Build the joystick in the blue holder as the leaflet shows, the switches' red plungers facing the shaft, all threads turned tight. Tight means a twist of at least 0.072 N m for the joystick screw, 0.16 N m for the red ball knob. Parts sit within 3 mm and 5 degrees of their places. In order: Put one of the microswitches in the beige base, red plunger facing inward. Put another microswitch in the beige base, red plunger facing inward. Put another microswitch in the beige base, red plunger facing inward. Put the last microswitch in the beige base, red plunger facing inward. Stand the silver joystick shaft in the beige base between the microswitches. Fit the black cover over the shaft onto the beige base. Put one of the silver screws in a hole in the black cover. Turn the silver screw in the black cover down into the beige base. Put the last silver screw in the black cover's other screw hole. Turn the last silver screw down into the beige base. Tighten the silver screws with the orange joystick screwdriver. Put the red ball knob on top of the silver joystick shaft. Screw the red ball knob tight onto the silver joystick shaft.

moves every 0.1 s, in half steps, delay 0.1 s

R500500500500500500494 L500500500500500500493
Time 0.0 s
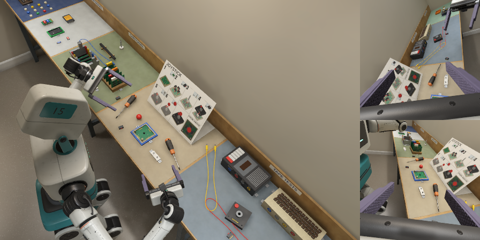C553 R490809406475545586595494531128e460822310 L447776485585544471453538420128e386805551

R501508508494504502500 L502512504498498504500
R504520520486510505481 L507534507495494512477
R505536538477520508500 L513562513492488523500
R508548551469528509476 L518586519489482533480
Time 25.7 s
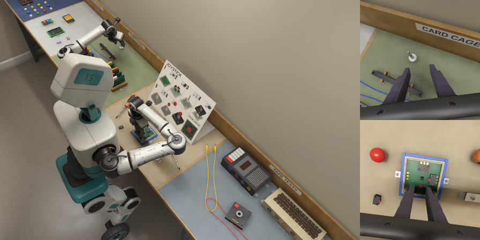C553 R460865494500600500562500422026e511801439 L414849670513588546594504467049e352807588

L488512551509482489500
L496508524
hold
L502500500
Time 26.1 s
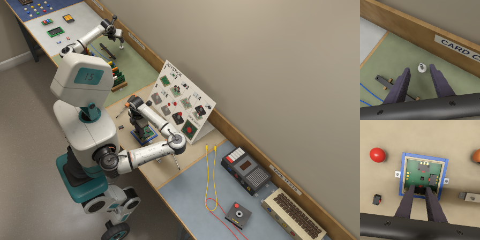C553 R460865494500600500562500422026e511800439 L411851679512585552597500477049e354807588

hold
L500500500500498500500
hold
hold
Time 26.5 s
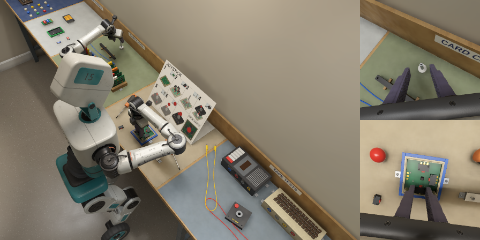C553 R460865494500600500562500422026e511800439 L411851679512585552598500478049e354807588

R500510498
R500518496
R500518498
R500514500500500500510
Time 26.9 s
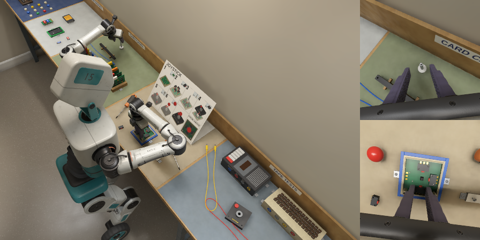C553 R460868493500600500562500422026e511802438 L411851679512585552598500478049e355807588

R500508500500500500508
hold
hold
hold
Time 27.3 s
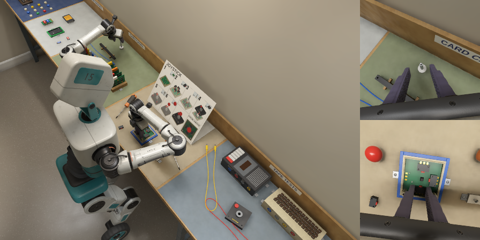C553 R460869493500600500562500422032e511802438 L411851679512585552598500478049e355807588

hold
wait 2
R500480500 L507516511500500500497
R498460500502496502503 L512530523500500500489
R491454507508474503500 L512540529
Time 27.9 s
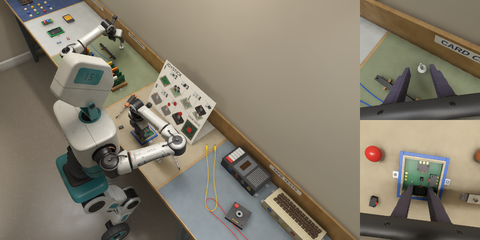C553 R460866493500600500562500422034e511800438 L412853681512585552598500478047e358807589

R479458514516450505506 L508542529502500500494
R463470519522438504500 L506542526
R450480524524432504505 L506534522500500500468
R440488529526432502500 L503520514
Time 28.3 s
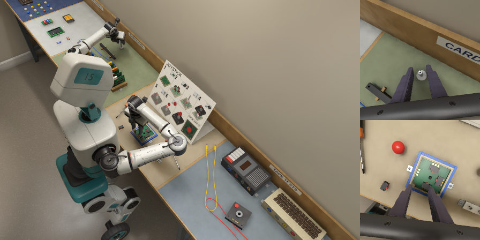C553 R454858497494599512586511451045e512800437 L414862687512585552598500478022e364810590

R435494534528432498503
R435498534530434495500
R436504531530434494503
R444510529531436491500 L500504500
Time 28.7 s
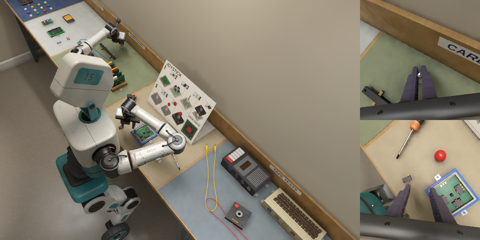C553 R440857503486595528599514503051e510804442 L414863688512585552598500478008e365810590

R452516524529442490500
R469518517525456490500
R485518507517470493500
R496512504510484497500
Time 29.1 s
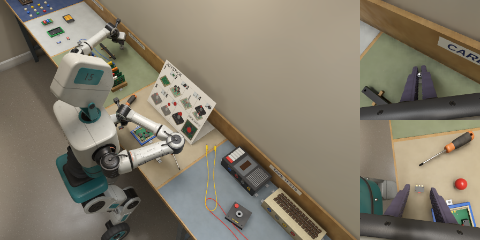C553 R431861508480589540591502542050e509809443 L414863688512584552598500478008e365810590

hold
hold
R500500500
hold
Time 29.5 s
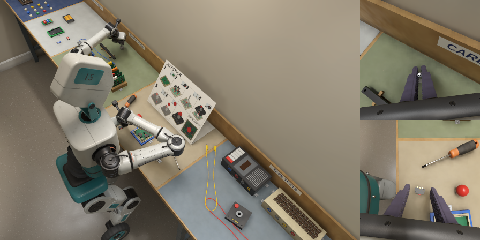C553 R431862508479588542589500546050e510810442 L414863688512584552598500478008e365810590

hold
R500516504498502500495
R499534508498502498487
R497540510
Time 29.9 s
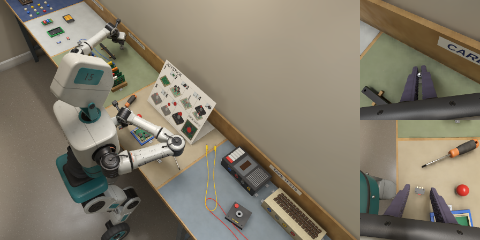C553 R431864508479589541589500545050e509812443 L414863688512584552598500478008e365810590

R497532510
R499518506
R498506502
hold
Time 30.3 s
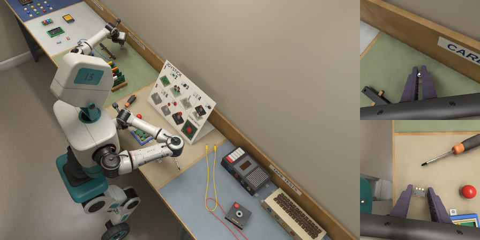C553 R431870510480589541589500545037e509814444 L414863688512585552598500478008e365810590

R500500500500500500462
hold
hold
hold
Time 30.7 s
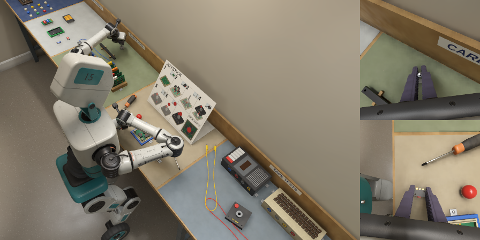C553 R431870510480589541589500545026e509815444 L414863688512585552598500478008e365810590

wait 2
R502478500498498500500
R508454499498494500500
R532438495500490500500
R557434489500486500500
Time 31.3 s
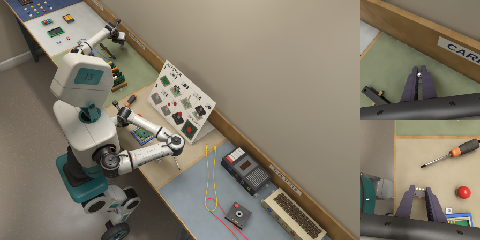C553 R432863510478589540588500548026e509811443 L414863688512585552598500478008e365810590

R583454485500486500500
R599482484500486500500
R599512484500486500500 L500504500500500500500
R589534486500488500500
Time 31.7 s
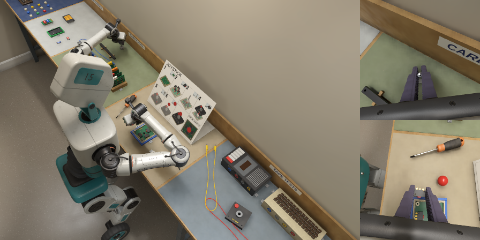C553 R451855506474589538582500557026e515808426 L414863688512584552598500478008e365810590

R555546491500490500500
R522544496
R504526500500498498500
R500508502
